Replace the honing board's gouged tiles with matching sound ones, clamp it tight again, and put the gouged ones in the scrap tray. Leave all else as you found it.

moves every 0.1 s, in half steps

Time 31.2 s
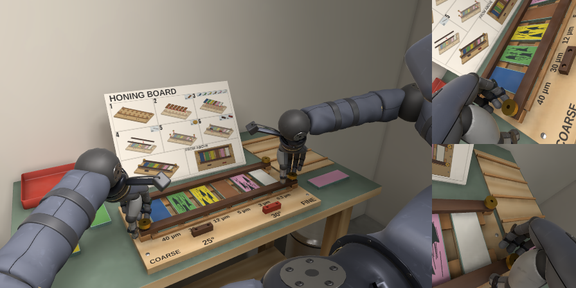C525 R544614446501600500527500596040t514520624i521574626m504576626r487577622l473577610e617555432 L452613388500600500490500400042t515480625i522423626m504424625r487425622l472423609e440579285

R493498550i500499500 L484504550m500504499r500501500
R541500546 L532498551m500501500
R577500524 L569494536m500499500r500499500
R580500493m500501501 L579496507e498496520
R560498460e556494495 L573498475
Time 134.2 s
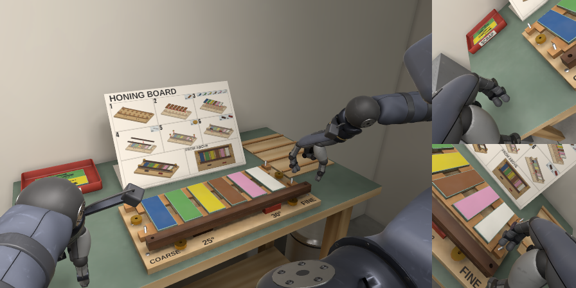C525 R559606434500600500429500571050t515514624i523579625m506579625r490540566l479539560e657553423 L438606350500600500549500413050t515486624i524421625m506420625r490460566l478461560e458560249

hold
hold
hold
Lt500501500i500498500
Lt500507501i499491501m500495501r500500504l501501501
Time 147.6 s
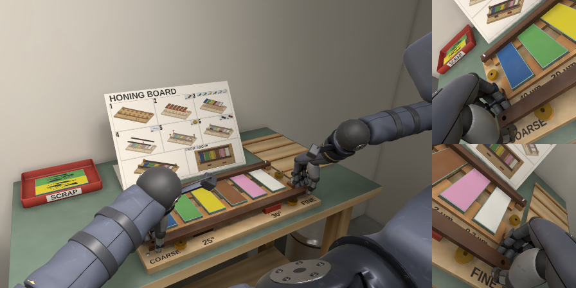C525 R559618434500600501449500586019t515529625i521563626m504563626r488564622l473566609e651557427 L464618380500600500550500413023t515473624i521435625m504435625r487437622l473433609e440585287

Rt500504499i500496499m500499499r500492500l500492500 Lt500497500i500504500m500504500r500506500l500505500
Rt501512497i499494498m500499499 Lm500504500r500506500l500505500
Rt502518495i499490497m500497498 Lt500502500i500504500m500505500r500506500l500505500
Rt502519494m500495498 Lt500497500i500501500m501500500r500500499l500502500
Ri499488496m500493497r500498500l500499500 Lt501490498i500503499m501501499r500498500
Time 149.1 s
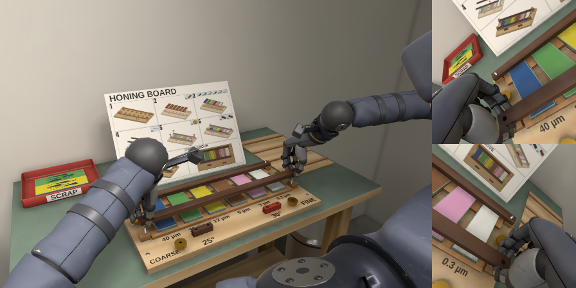C525 R552611446500600499450500587017t514531624i520563626m503563626r488555622l472557609e646553427 L457611391500600500550499413017t515470624i521438625m504438626r487444622l472442609e440586298

R498514501 L498514504
hold
R500500500
hold
hold
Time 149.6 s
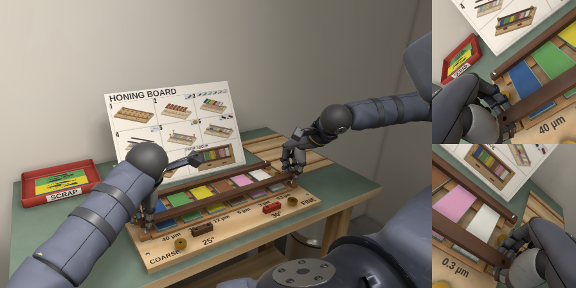C525 R552613446500600500450500587017t514531624i520563626m503563626r488555622l472557609e646554428 L457612392500600500550500413017t515470624i521438625m504438626r487444622l472442609e440587298

R500502500 L499502498
R499504498502500499500 L499506498
R500508500 L500510500
R500512500 L500512500
R500514500 L500514500
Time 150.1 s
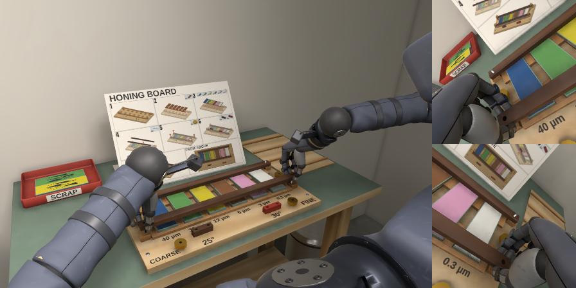C525 R552615446500600500450500587017t514531624i520563626m503563626r488555622l472557609e645555428 L457615392500600500550500413017t515470624i521438625m504438626r487444622l472442609e440588298

R500518500 L502516499
R500518500 L502518499
R500516500 L500516500
hold
L500502500
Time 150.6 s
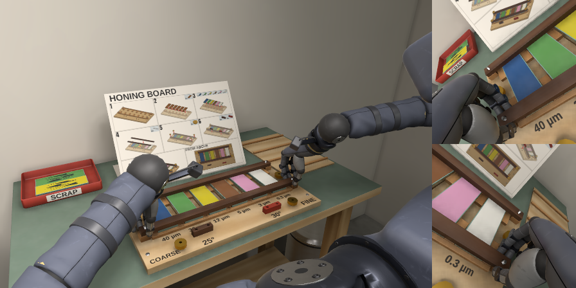C525 R552618446500600501450500587017t514531624i520562626m503563625r488555622l472557609e645557429 L457618392500600500550500413017t515470624i521438625m504438626r487444622l472442609e440589297

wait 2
Rt501513496i500491497m501495498 Lt501488497i499507498m500505498
Rt500505499i500497499m500498499 Lt500496499i500502499m500502499
Rt500499500i500501500m500501500r500501500l500501500 Lt500501500i500499500m500499500r500499500l500499500
Rt500498500i500502500m500502500r500503500l500503500 Lt500502500i500498500m500498500r500497500l500497500
Rt500497500i500503500m500503500r500504500l500504500 Lt500503500i500497500m500497500r500496500l500496500
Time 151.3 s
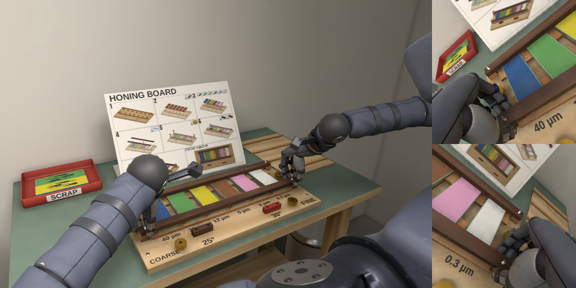C525 R552618446500600501450500587021t514528625i521564626m504565626r488557622l472559609e645557429 L457618391500600500550500413021t515472624i521436625m504436626r487442622l472440609e440589297

Rt500496500i500504500m500504500r500505500l500505500 Lt500504500i500496500m500496500r500495500l500495500
Rt501490500i500511500m500510500r500513500l500516500 Lt500509500i500490500m500490500r500487500l500484500
Rt501492500i500509500m500508500 Lt500507500
Rr500511500 Lr500489500
Rr500507500l500505500 Lr500493500
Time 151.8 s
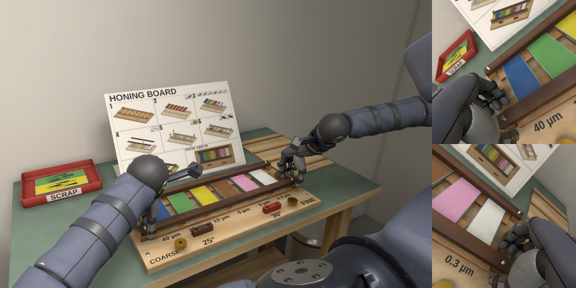C525 R552618446500600501450500587040t515520625i521575626m504574626r488570622l472575609e645557429 L457618392500600500550500413039t515480624i521426625m504426626r487429622l472424609e440589297

Rr500505500l500502500 Lr500496500
Ll500499500
L500498500
R502488499 L500486500
R500472500e502484496 L498472501
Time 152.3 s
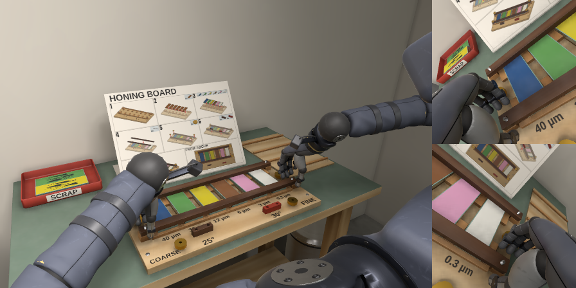C525 R552616446500600500450500587041t515519625i521575626m504574626r488575622l472577609e645557428 L457616392500600500550500413040t515481624i521426625m504426626r487425622l472423609e440588297

R495460512e496478495 L493460511
R489456527e492478496 L482456523
R477470551e481488503 L468470543
R470490567e468502509 L458490559
R475514555e474510509 L464512551
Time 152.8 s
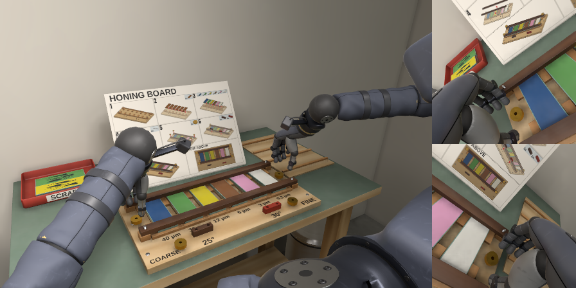C525 R547610457500600500450500587041t515519625i521575626m504574626r488575622l472577609e641553429 L450609402500600500550500413040t515481624i521426625m504426626r487425622l472423609e440588306

R486526533 L479528531
R496528511 L492530509
R501522502 L500524500
R502514499 L502512499
R500506500 L500504500
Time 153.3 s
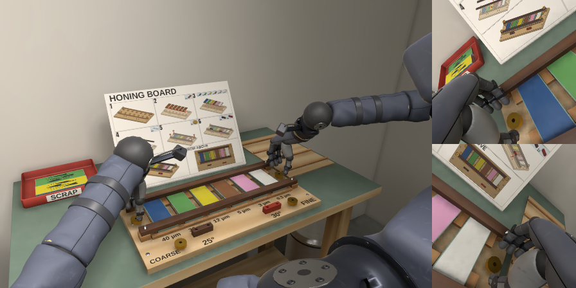C525 R546615460500600500450500587041t515519625i521575626m504574626r488575622l472577609e638556430 L448615404500600500550500413040t515481624i521426625m504426626r487425622l472423609e441590308

hold
hold
R502512499 L502512499
R503524500 L500524500
R501528502 L500530500
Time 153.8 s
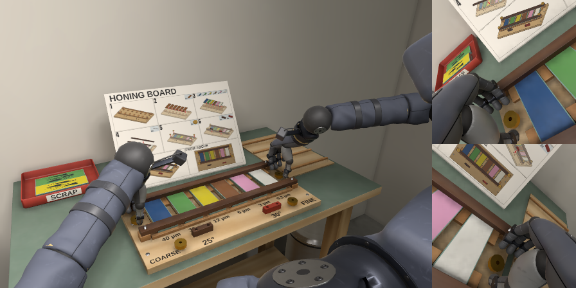C525 R546619460500600501450500587041t515519625i521575626m504574626r488575622l472577609e638558430 L448619404500600500550500413040t515481624i521426625m504426626r487425622l472423609e441591307

R500524500 L500526500
R499514498
R500504500 L500504500
R500500500498500501500
hold
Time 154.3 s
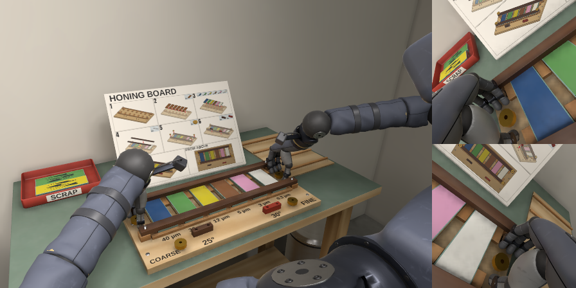C525 R546621460500600500450500587041t515519625i521575626m504574626r488575622l472577609e638559431 L448621404500600500550500413040t515481624i521426625m504426625r487425622l472423609e441593306

L500500500
Rt500505500i500494500m500495500r500495500l500497500 Lt500496500i500504500m500504500r500505500l500504500
Rt500506500i500493500m500494500l500496500 Lt500495500i500505500m500505500
Rt500506500i500493500r500495500l500496500 Lm500505500r500505500l500504500
Rt500505500i500492500m500494500r500495500l500496500 Lt500496500i500505500m500505500r500505500l500505500
Rt500505500i500492500m500494500r500495500l500495500 Lt500497500i500505500m500505500r500505500l500505500
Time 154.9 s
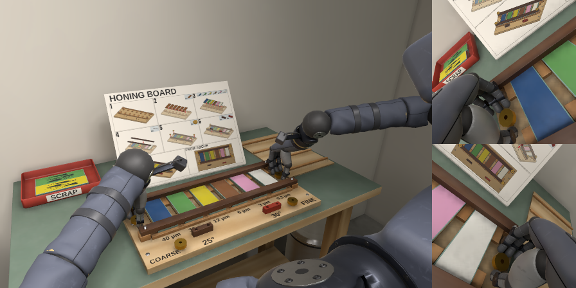C525 R546621460500600500450500587027t515525625i521567626m504568626r488569622l472572609e638559431 L448621404500600500550500413029t515476624i521431625m504432626r487431622l472428609e441593306

Rt500505500i500492500m500494500r500494500l500495500 Lt500497500m500506500r500505500l500505500
Rt500500499i500497499m500494500r500494500l500495500 Lt500497500i500505500m500506500r500505500l500505500
Rm500494500r500494500l500494500 Lt500496500i500505500m500506500r500505500l501506500
Rt500507498i500493498m500499499r500491500l501489500 Lt500501500i499500500m500506500r500505500l501506500
Rt501515497i500492498m501500498 Lt500495499i500502499m500501499r500505500l500505500
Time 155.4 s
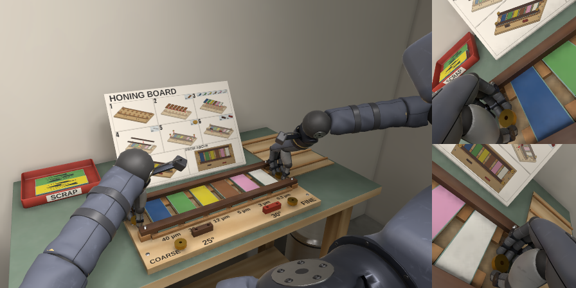C525 R546621460500600500450500587021t515525624i521562626m504561626r488559622l472563610e638559431 L448621404500600500550500413021t515474625i521436626m504439626r487439622l473437609e441593306

Lt501489497i500504498m500501498
Rm500498499 Lt501486496i500506498m500501498
R500496500i499492498m500496499 L500498500t500490498i500505499
R500484500 L500488500i499506499m501504499r500501500l500501500
R500466503500498500500t502512497i499491497e502480496 L500476500i499507498
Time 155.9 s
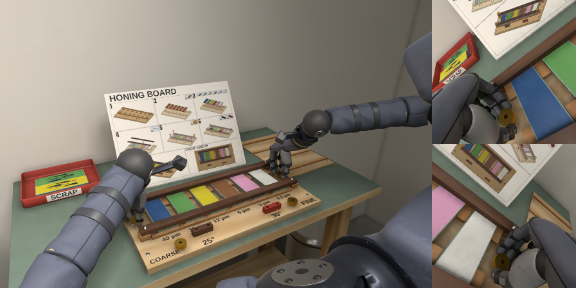C525 R546621460500600500450500587020t514528624i521562626m504563625r488555622l473557610e638559430 L448621404500600500550500413020t515472624i521436625m504438625r487442622l472440609e441592306

R496448508502486499500e505474493 L500466503t501491498
R492444512500472500500e508480494 L497462505500498500500i500507498
R484462521500454500500t502513497 L493462516500494500500t501489497
R479486531500442500500 L488466526500490500500
R477500535500436500500t503514496i500490497m500496498 L483478535500488500500e505490543
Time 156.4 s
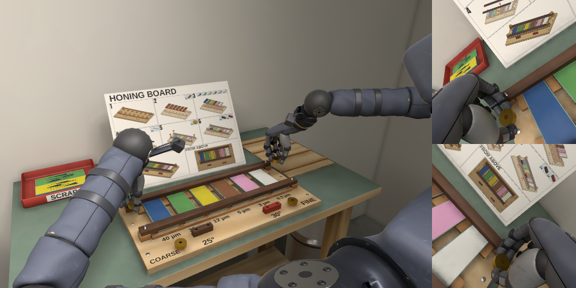C525 R543610464500600500425500567020t515528624i521562626m504563625r488555622l473557610e639557430 L446611407500600500553500415020t515472624i521436625m504438626r487443622l472441609e441590312

R479500534500434500500t503516496m500495498 L479490541500486500500t501489497m500504498e507494546
R480498530501438502500 L479498541500484500500e509496545
R482500525501446502500i499489497 L481500537500486500500
R489508517501462502500 L486504527500490500500t501488497i499508498
R493512511501478502500 L492510515
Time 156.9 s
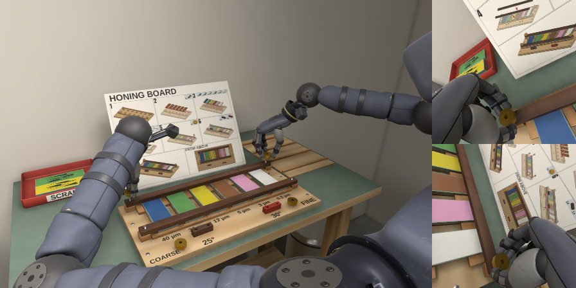C525 R538611472500600500402500522019t516528624i522562626m504563625r488555622l473557610e632564432 L441610417501600500563500423020t515472624i521436625m504438625r487443622l472441609e443589323

R498506504500490500500 L498508504501498502500
Lt501487497
L502500499
R500500500
hold
hold
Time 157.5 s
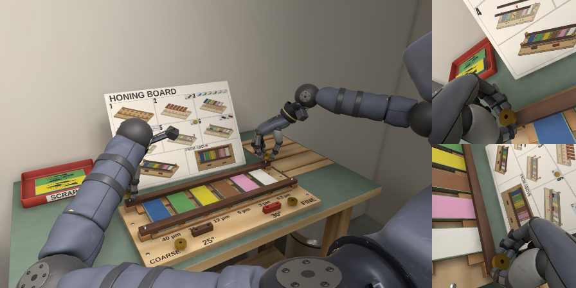C525 R537612472500600500402500517019t516528624i522562626m504563625r488555622l473557610e631566433 L441612418500600500564500423019t515472624i521436626m504438625r487443622l472441609e443590323

L499498498
R499502498
R500506500 L499504498
R500510500 L502508499
R500510500 L502510499
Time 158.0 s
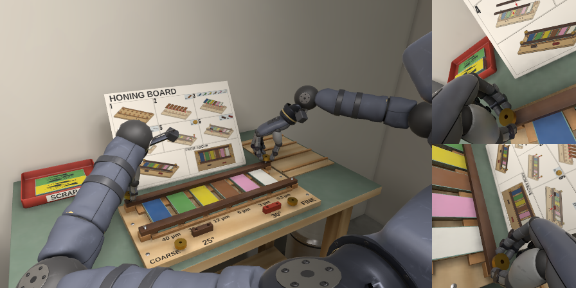C525 R537613473500600500402500517019t516528624i522562626m504563625r488555622l473557610e631566433 L441613418500600500564500423019t515472624i521436626m504438625r487443622l472441609e443590323

R500508500502502499500 L500508500500502500500
R500504500500514500500 L500506500500514500500
R500502500500530500500 L500502500500530500500
R501502502500546500500 L500502500499544498500
R501502502500554500500e506464495 L500502500499554498500
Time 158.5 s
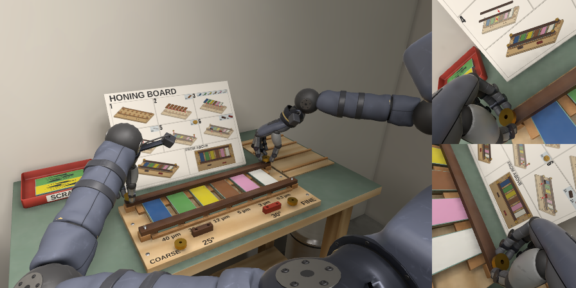C525 R537614472500600500409500542019t515528625i522562626m504562625r488555622l473557610e632564432 L441614418500600500543500410019t516471624i521436626m504438625r487443622l472441609e443590320

R501502502500558500500 L500500500500560500500
R501502502500560500500 L500500500500560500500
R501502502499560498500 L500502500500558500500
R501502502499560498500 L500502500500558500500
R501502502500554500500 L500500500500552500500
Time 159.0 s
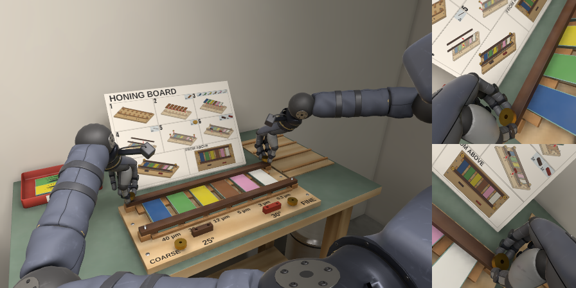C525 R537614473500600500444500583019t516528625i522562626m504562625r488555622l473557610e629556431 L441614418500600500489500401019t516471624i521436626m504438625r487443622l472441609e442591319

R501502502500542500500e475482498 L500500500500542500500
R501498502500524500500 L500496500500526500500
R500494500 L500492500
hold
L502492499
R502494499500500500500
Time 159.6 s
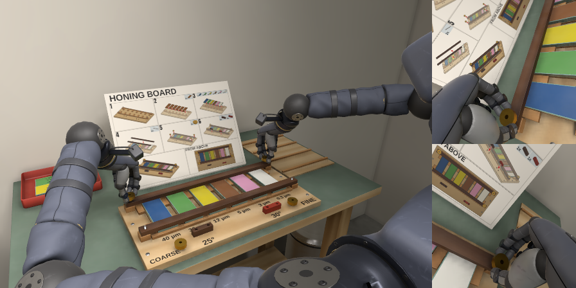C525 R537613473500600500458500591019t516528625i522561626m504562625r488555622l473557610e626553431 L441613418500600500474500403019t516471624i521436626m504438625r487443622l472441609e443590321

Li500510497m500504499
L502498499
hold
Rt500515495
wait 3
Lt499487496
hold
Rt501515496m501496498 Lt499488496i500509497
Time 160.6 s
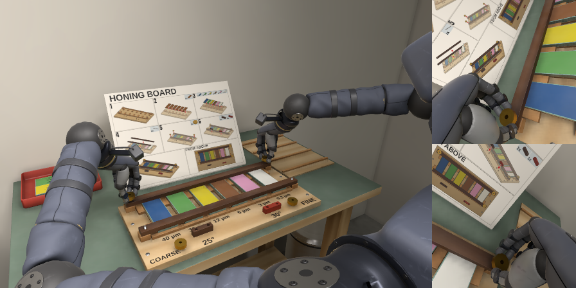C525 R537613473500600500458500591019t515528624i522562626m504562625r488555622l473557610e626553431 L441613418500600500474500403019t516472624i521436626m504439626r487443622l472441609e443591321

Rt500507498i499495498m500498499 L502498499t500494499i500504499m500502500
Rt500499500i500501500m499500500 Lt501500500i500499500m500499500
Rt500498500i500502500m500502500r500502500l500502500 Lt500501500i500498500m500498500r500498500l500498500
Rt500497500i500503500m500503500r500504500l500504500 Lt500502500i500497500m500497500r500496500l500496500
Rt500497500i500504500m500504500r500505500l500505500 Lt500504500i500496500m500496500r500495500l500495500
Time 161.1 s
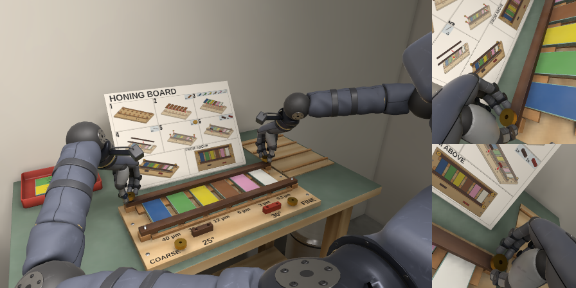C525 R537613473500600500458500591024t515525624i522564626m504564625r488556622l473558609e626553431 L441613418500600500474500403023t516474624i521434626m504436626r487441622l472439609e443590321

Rt500493500i500511499m500508500r500513500l499511500 Lt500508500i500492500m500489500r500487500l501490500
Ri500511499m500509500r500517500l500515500 Ll501488500
Rt500496500i500507499l500513500 Lt499504500r500489500l501489500
R500500500l500509500 Lm500498499r500494500l500493500
hold
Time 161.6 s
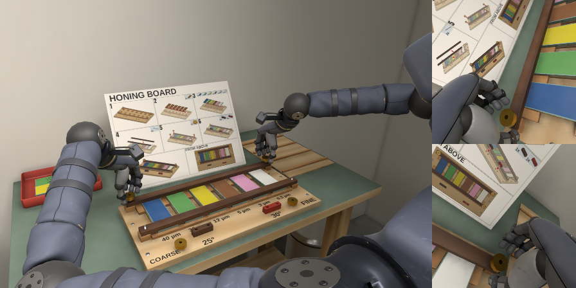C525 R537613473500600500458500591041t515519624i522575625m504574625r488575622l472576610e626553431 L441613418500600500474500403040t515481624i521426626m504426625r487426622l473424610e443590321

hold
hold
R477502488 L483500504
R441506471 L458502509
R455508459 L462502492
R509506461 L493502461
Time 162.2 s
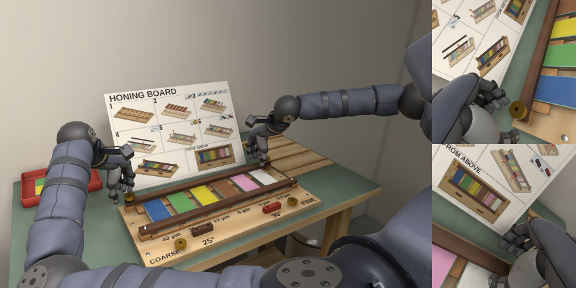C525 R529614468500600500457500591041t515519624i522575625m504575625r488575622l472577610e619553431 L435614418501600500474500403040t515481624i521426626m504426625r487425622l473423610e443590322

R558498482e556492498 L536496449
R580496511e567494496 L569494461
R572500539m500499500r499490499 L583498487i501512499
R551500554m499490498 L581498513i501516499m502507499
R511498553i498493500m500495499r500499500 L551498538i500505499m503511498
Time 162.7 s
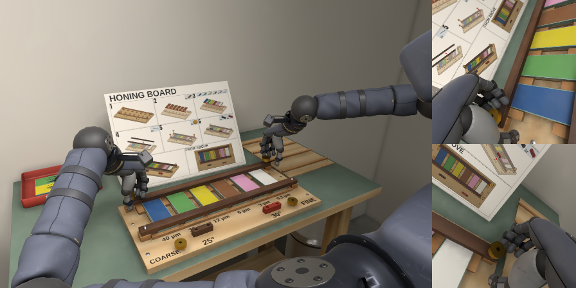C525 R542614471500600500457500590044t515519624i523579626m504576626r488575622l472577610e632554431 L446614412500600500475500403043t515481624i521425625m503421626r486420622l473423610e442592316

R465498545i499497500m500499500 L505500559i501500500m501503500
R433502523 L461504556i500498500m501500500
R424504491e432498500 L434504537
R438498458t507506500e449486496 L431498505m500499500
R456498438t515514501 L428500477
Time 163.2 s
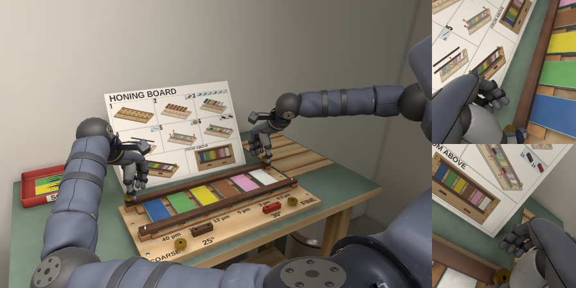C525 R531614474500600500457500590046t511513624i521574625m504574625r488575622l472577610e618554431 L442613423501600499474499404043t530485625i521426625m504426625r487425622l473423610e445591328

R489502441t506509500 L443502454t486496500
R532504455t501502500 L491504442t491495499
R568498482t498499500 L540496448t498498499
R580496511 L571494464e490500451
R572500539r499490499 L588496489t501501500i503510500
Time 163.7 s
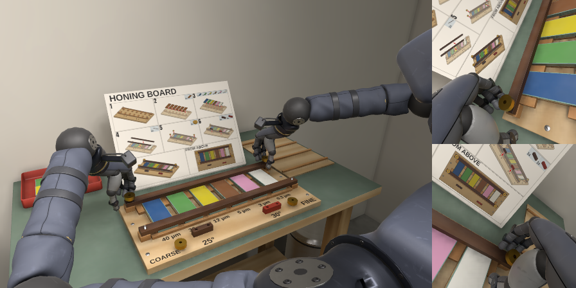C525 R536614467500600501456499590043t515520624i521574625m505583627r488580622l472577610e628552431 L439614412500600501476501403048t514480624i519414625m502420626r487425622l473423610e441591314

R554500554m499491498r499493499e526506499 L584496510497504500500i502515499
R514498557m500495499r500499499 L551496536t501501501i500505500m502510499
R463500547m500499500 L504500557i500500501m500502500
R431504521r500501500 L460506555i500498500
R423502489m500501500 L434504537
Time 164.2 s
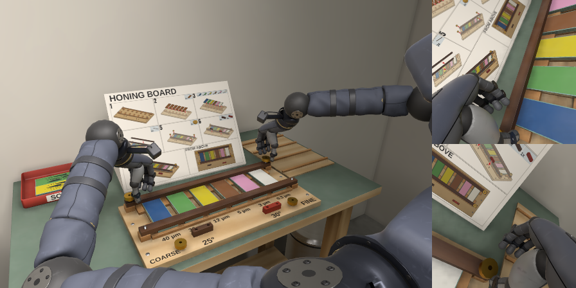C525 R537614479501600500458501591045t509514624i521574625m504574625r488574621l472577610e624555431 L447614422500600499474499403039t515481625i521426626m504426625r487425622l473423610e444591325

R436498458t507505500e448492497 L431498505
R452498436t516513501e472484495 L428498477t491497499
R491502442e507484496 L442502452t487496499
R532502455t501502500e543488498 L491504442t491495499
R570498483t498499500e564492498 L540496448t498499500
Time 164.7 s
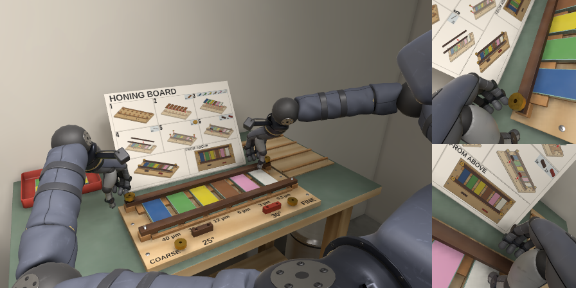C525 R530614466501600500457500590038t517521624i521574625m504574625r487575621l472577610e621552431 L434615415500600500474500403040t515481624i521426625m504426625r487425622l473423610e442591319

R581496513 L571492464
R573500538r499491499 L589496491t501500500i503510500
R554500554m498491499r500494499 L587496513i502517500m502505499
R514500557m499495499r500499500 L552498537t501500500i500506500m502510498
R463500547m500499500 L504500557i500501500m501502499
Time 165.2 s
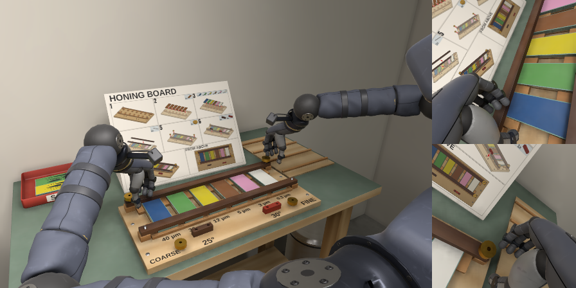C525 R544614476500600500458500591040t515519624i521574626m504574625r487574621l472577610e631554431 L451613416499600500474500403038t515480624i521428625m504426625r487425622l473423610e443592319

R429502521e430500504 L460506555i500498500
R422502488e429494500 L433504535m500499500
R437498456 L431498505m500499501
R453498438t516513501 L427500475
R491502442 L442502452t484497500
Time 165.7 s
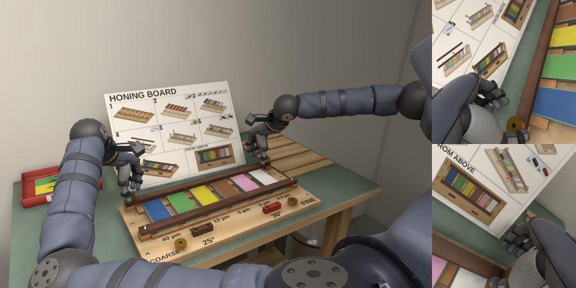C525 R529614471500600500457500590041t514518624i521574625m504574625r487574622l472577610e617553431 L438613421500600500474500403044t522485625i521426625m504425625r487425622l473423610e444590326

R531502453t502502500 L489504441t489495499
R568498482t499499500e563490497 L540496448t498499500
R581498513e567494496 L573492465e491502452
R573502540 L589496491t502500500i503510499
R555500556m498491498r500493499 L586496512i502516499m502506499
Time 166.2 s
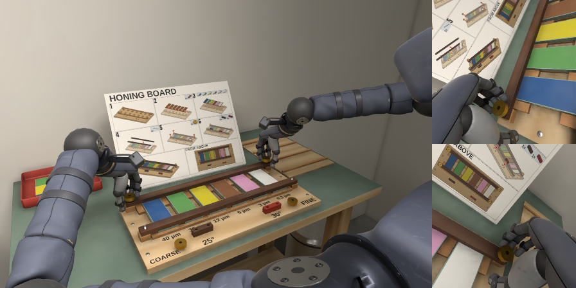C525 R540614470500600500457499590044t516519624i522579626m504578626r487576622l472577610e630552430 L444614412500600500475500403046t514481624i520423625m503417627r486423622l473423610e442591314

R531498547r500499500 L558496519t501500500i501505500m502510498
R505498525m500499500 Li501500500m500503499
Lm500500499
L497502500i500498500m500499500
hold
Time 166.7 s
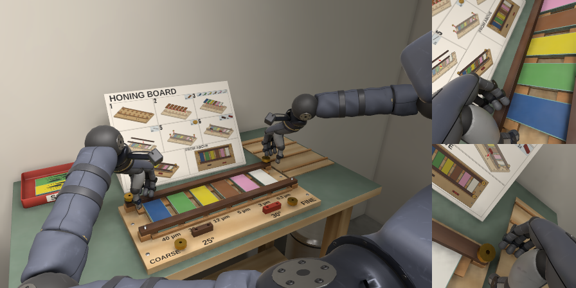C525 R543614476500600500457500590040t516519624i521574625m504574625r487574622l472577610e631553430 L451614415500600500474500403040t515481624i521426625m504426625r487425622l473423610e443592318

hold
hold
R500500500 L501500502
hold
hold
